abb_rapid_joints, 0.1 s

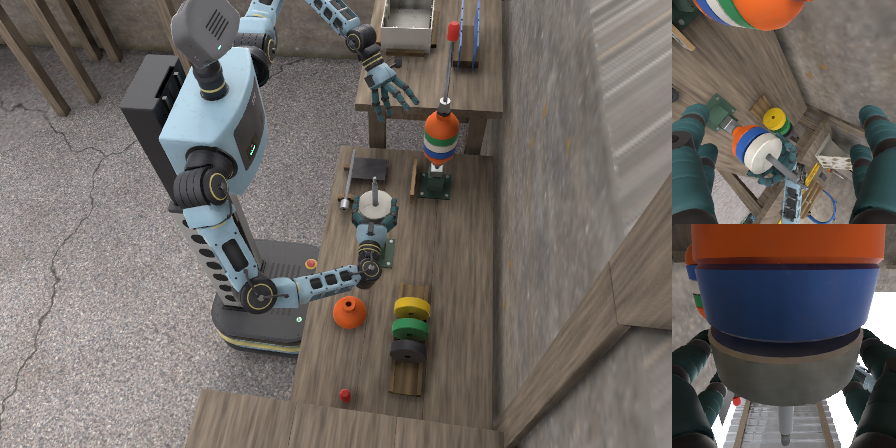R joints 22 32 -50 78 -39 60 -21, 426 -5 877, -1 100 1, -100 -1 -1, 100, tips 19 -57 131, 19 59 131, -19 53 133, -19 -52 132. L joints 0 106 -16 129 -69 22 -13, 460 243 1012, 52 -52 -67, 59 -35 73, 112, tips 19 66 131, 19 -66 131, -19 -66 131, -19 66 131. Torso joints 715. Base. Camera 556 -884 2125, -16 53 -83, 98 16 -8
T_ROB_R: MoveAbsJ [22.1,32.4,-49.5,78.0,-39.2,60.0,-20.8], vmax, fine, tool0;
T_ROB_R: g_MoveTo 99.8;
T_ROB_R: Set_thumb [18.6,-57.1,131.0];
T_ROB_R: Set_index [18.6,58.9,130.8];
T_ROB_R: Set_middle [-18.6,53.0,132.6];
T_ROB_R: Set_ring [-18.6,-51.5,132.5];
T_ROB_L: MoveAbsJ [0.5,106.1,-15.8,129.2,-68.9,21.5,-12.9], vmax, fine, tool0;
T_ROB_L: g_MoveTo 111.7;
T_ROB_L: Set_thumb [18.7,66.1,130.9];
T_ROB_L: Set_index [18.6,-66.1,131.4];
T_ROB_L: Set_middle [-18.6,-65.9,131.2];
T_ROB_L: Set_ring [-18.6,66.2,131.3];
Set_torso [714.9];
Set_base [0.0,0.0,0.0];

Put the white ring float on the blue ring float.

T_ROB_R: MoveAbsJ [22.0,31.8,-49.6,76.5,-39.2,60.6,-21.6], vmax, fine, tool0;
T_ROB_R: g_MoveTo 99.7;
T_ROB_R: Set_thumb [18.6,-58.1,131.0];
T_ROB_R: Set_index [18.6,59.9,130.8];
T_ROB_R: Set_middle [-18.6,50.9,132.8];
T_ROB_R: Set_ring [-18.6,-49.4,132.7];
T_ROB_L: MoveAbsJ [0.5,106.1,-15.8,129.2,-68.9,21.5,-13.0], vmax, fine, tool0;
T_ROB_L: g_MoveTo 111.3;
T_ROB_L: Set_middle [-18.6,-65.4,131.3];
